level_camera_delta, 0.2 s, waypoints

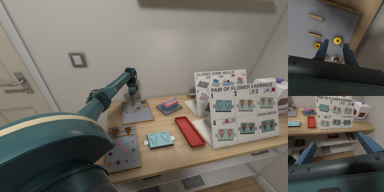R 433 158 -134, 15 34 93, 92 -38 -1, 110. L -89 423 655, 0 100 -1, -22 1 97, 39. Base. Head 44 31. Camera 1285, 0 51 86, 100 0 0

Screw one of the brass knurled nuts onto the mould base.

R500500500 L502501507501498500501 E499500
